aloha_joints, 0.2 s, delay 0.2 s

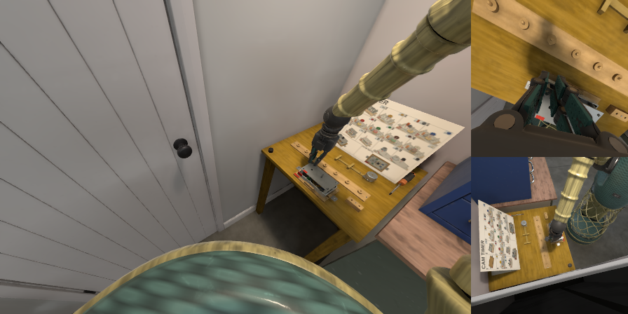R joints 142 8 1 111 -15 -31 47, 698 -269 874, 1 -2 -100, -61 -79 1, 15. Torso joints 564. Camera 130 14 1414, 69 12 -72, 17 -98 0
[2.480, 0.135, 0.019, 1.938, -0.270, -0.545, 0.822, 0.14, 0.564]

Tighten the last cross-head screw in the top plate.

[2.457, 0.303, 0.170, 1.941, -0.640, -0.608, 0.220, 0.14, 0.564]
